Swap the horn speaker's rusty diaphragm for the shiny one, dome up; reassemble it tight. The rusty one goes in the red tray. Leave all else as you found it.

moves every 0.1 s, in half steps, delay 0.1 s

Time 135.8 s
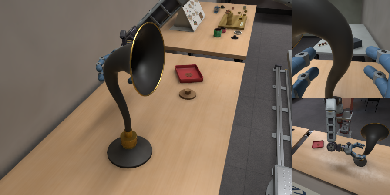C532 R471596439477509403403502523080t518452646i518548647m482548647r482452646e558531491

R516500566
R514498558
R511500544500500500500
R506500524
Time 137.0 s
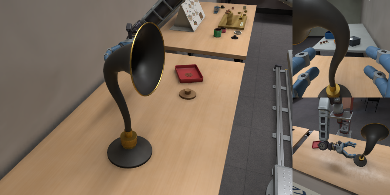C532 R475596454477509403403502523080t518452646i518548647m482548647r482452646e560530501

done
